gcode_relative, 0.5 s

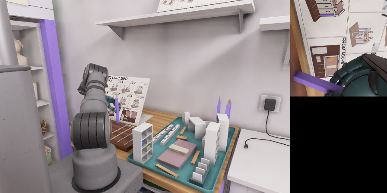R 469 279 100, -4 -75 -67, 100 -5 -1, 12, tips 13 26 105, 20 51 105, 5 51 106. Base. Camera -252 -389 438, 81 53 -26, 54 -84 -2

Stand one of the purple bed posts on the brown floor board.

G91 G1 X0.2 Y-0.1 Z-2.1 A0.0 B0.0 C0.0 S18.0
M100 (thumb) -0.4 -4.5 0.9
M100 (index) 0.1 3.2 0.2
M100 (middle) 0.1 5.0 1.1
